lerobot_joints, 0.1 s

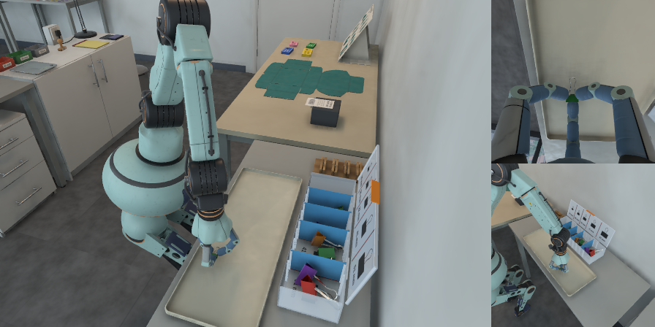R joints 54 23 113 15 38 -35, 239 -366 31, 0 -1 -100, 86 -51 1, 13, tips 0 -16 132, 12 6 132, -12 7 132. Torso joints 161. Base. Camera 443 -885 714, -19 79 -59, 97 23 0
{"j1.pos": 54.4, "j2.pos": 22.9, "j3.pos": 113.1, "j4.pos": 14.7, "j5.pos": 38.0, "j6.pos": -34.8, "grip.pos": 9, "thumb_x.pos": 0.0, "thumb_y.pos": -16.2, "thumb_z.pos": 131.5, "index_x.pos": 12.2, "index_y.pos": 6.0, "index_z.pos": 132.0, "middle_x.pos": -12.2, "middle_y.pos": 6.6, "middle_z.pos": 132.0, "t1.pos": 160.7, "forward.pos": 0.0, "left.pos": 0.0, "turn_left.pos": 0.0}

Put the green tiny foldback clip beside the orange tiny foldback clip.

{"j1.pos": 48.5, "j2.pos": 18.8, "j3.pos": 115.9, "j4.pos": 13.4, "j5.pos": 38.3, "j6.pos": -27.2, "grip.pos": 0, "thumb_x.pos": 0.0, "thumb_y.pos": -15.2, "thumb_z.pos": 130.9, "index_x.pos": 8.8, "index_y.pos": 5.1, "index_z.pos": 130.0, "middle_x.pos": -8.6, "middle_y.pos": 4.9, "middle_z.pos": 130.1, "t1.pos": 160.7, "forward.pos": 0.1, "left.pos": 0.0, "turn_left.pos": 0.0}
